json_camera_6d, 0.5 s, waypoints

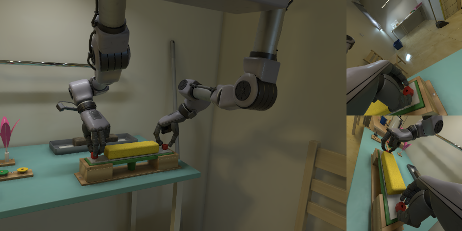R -31 108 1123, -13 96 26, -98 -17 14, 22, tips 14 28 123, 22 66 125, 5 65 125, -12 43 56, -28 40 51. L -270 119 976, 1 98 19, -69 -13 72, 22, tips 15 -28 124, 22 -65 126, 5 -64 125, -12 -43 56, -28 -40 51. Base. Camera 431, 7 -98 -20
{"right": {"position": [-0.031, 0.108, 1.123], "rotation": [-0.179, 0.236, -0.955, -0.975, -0.169, 0.141], "gripper": 0.022, "thumb": [0.014, 0.028, 0.123], "index": [0.022, 0.066, 0.125], "middle": [0.005, 0.065, 0.125], "ring": [-0.012, 0.043, 0.056], "little": [-0.028, 0.040, 0.051]}, "left": {"position": [-0.270, 0.119, 0.976], "rotation": [-0.727, 0.136, -0.673, -0.687, -0.129, 0.716], "gripper": 0.022, "thumb": [0.015, -0.028, 0.124], "index": [0.022, -0.065, 0.126], "middle": [0.005, -0.064, 0.125], "ring": [-0.012, -0.043, 0.056], "little": [-0.028, -0.040, 0.051]}, "base": [0.000, 0.000, 0.000]}

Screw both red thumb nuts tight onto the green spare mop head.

{"right": {"position": [-0.031, 0.102, 1.123], "rotation": [0.783, 0.227, -0.579, -0.604, 0.053, -0.795], "gripper": 0.032, "thumb": [0.015, 0.023, 0.125], "index": [0.022, 0.070, 0.125], "middle": [0.005, 0.071, 0.125], "ring": [-0.012, 0.041, 0.064], "little": [-0.027, 0.038, 0.058]}, "left": {"position": [-0.268, 0.114, 0.974], "rotation": [0.239, 0.261, -0.935, -0.971, 0.046, -0.235], "gripper": 0.032, "thumb": [0.015, -0.022, 0.124], "index": [0.022, -0.071, 0.126], "middle": [0.005, -0.070, 0.125], "ring": [-0.012, -0.041, 0.065], "little": [-0.027, -0.038, 0.058]}, "base": [0.000, 0.000, 0.000]}
